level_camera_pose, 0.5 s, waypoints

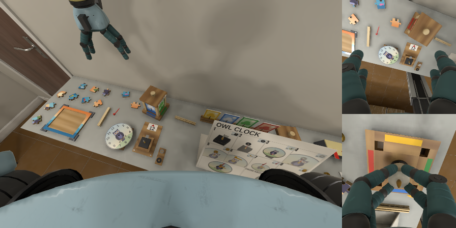R 719 603 -89, -1 100 0, -18 0 -98, 4, tips 20 -9 129, 19 11 129, -19 17 131, -19 -17 131. L -228 249 399, 0 100 0, 100 0 0, 112, tips 19 66 131, 19 -66 131, -19 -66 131, -19 66 131. Base. Head 0 60. Camera 671, 0 87 50, 100 0 0
R680651228499600500482500402004t500500500i500500500m500500500r500500500 L443562350500600500600500500112t500500500i500500500m500500500r500500500 B500500500 E500500

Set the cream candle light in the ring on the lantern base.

R679652227499600500483500402000t499505498i500490495m500484493r500517493
